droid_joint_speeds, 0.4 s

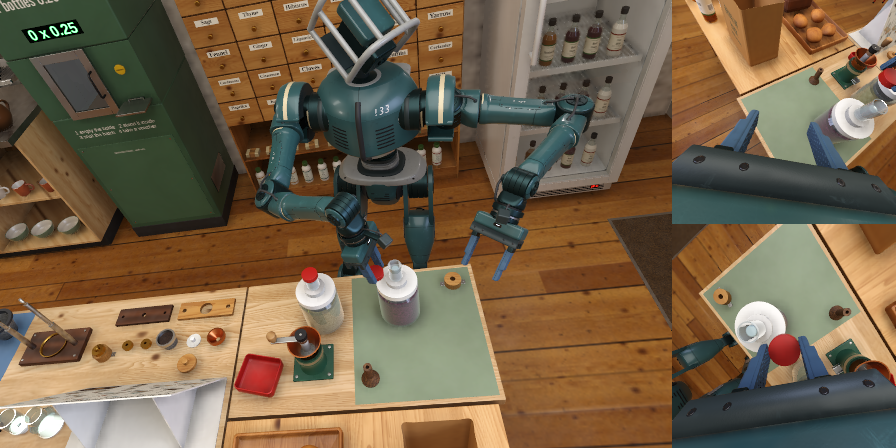R joints 76 -1 -58 72 -112 101 -15, 505 80 246, 5 24 -97, 98 -19 1, 40. L joints 63 87 -62 119 -92 46 2, 479 326 252, 62 -35 -70, -50 -86 -1, 68. Torso joints 421. Base. Camera 1124 272 1116, -64 -27 -72, -21 96 -17

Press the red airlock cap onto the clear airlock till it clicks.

[0.00, 0.06, -0.10, 0.18, 0.16, -0.06, -0.10, 0.72, 0.00, 0.00, 0.00, 0.00, 0.00, -0.01, 0.00, 0.38, 0.002, 0.000, 0.000, 0.000]
